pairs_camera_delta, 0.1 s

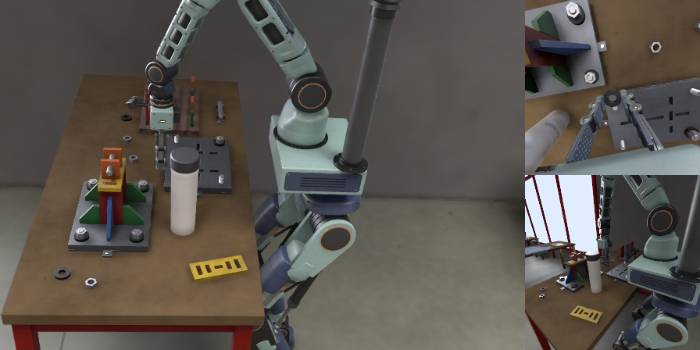R -294 -47 1779, -11 82 57, -16 -58 80, 35. Base. Camera 1839, 10 -82 -56

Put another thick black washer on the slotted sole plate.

position x=+30 y=+14 z=+7 rotation rx=-0.4 ry=-0.2 rz=-0.5 grip=-8 | base forward=+0 left=+0 turn_left=+0.0
